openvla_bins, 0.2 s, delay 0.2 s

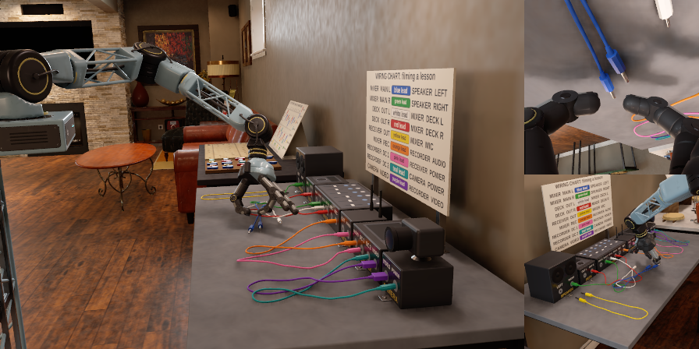R -25 123 1496, -5 97 -25, 88 -7 -47, 25, tips 0 -25 158, 30 125 157, 0 23 160, -30 125 157. Camera 469, -3 -98 -20

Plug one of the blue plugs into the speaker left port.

125 139 124 127 106 120 42 128 128 128 128 128 128 128 128 128 128 128 128
